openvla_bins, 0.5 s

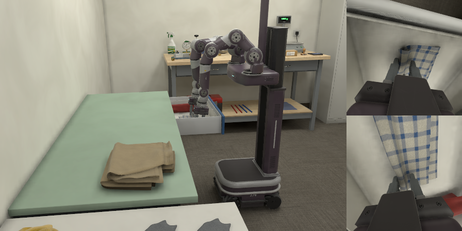R 150 -12 2272, -12 96 27, -99 -9 -11, 31. L 175 54 2076, -10 94 33, -99 -7 -10, 31. Base. Camera 759, -2 -95 -32

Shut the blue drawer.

141 128 129 129 129 126 163 141 128 129 129 129 125 164 128 128 128
